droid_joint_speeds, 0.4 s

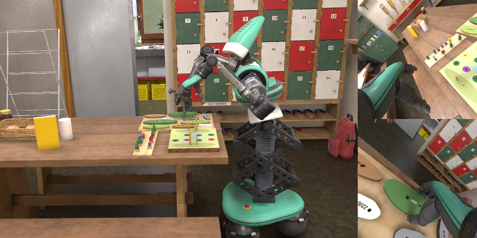R joints 129 18 -129 104 94 -90 157, 490 -134 39, -1 1 -100, 15 -99 -1, 63, tips 16 8 125, 21 87 125, 4 86 125, -13 84 121, -28 82 109. L joints -25 71 84 105 87 -99 -4, 374 544 285, -1 0 -100, -100 0 1, 96, tips 15 12 123, 21 -106 124, 4 -106 125, -13 -107 122, -28 -104 102. Torso joints 153. Base. Camera 195 2173 693, 14 -95 -29, -99 -13 -3

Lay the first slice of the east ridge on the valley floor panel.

[0.18, 0.31, 0.05, 0.49, -0.48, 0.13, -0.56, 0.50, -0.008, -0.046, 0.014, 0.001, 0.027, 0.005, 0.000, 0.013, 0.003, 0.002, 0.003, 0.000, 0.000, 0.000, 0.000, 0.00, 0.01, 0.00, 0.00, 0.00, 0.00, 0.00, 0.00, 0.000, 0.000, 0.000, 0.000, 0.000, 0.000, 0.000, 0.000, 0.000, 0.000, 0.000, 0.000, 0.000, 0.000, 0.000, -0.002, 0.000, 0.000, 0.000]
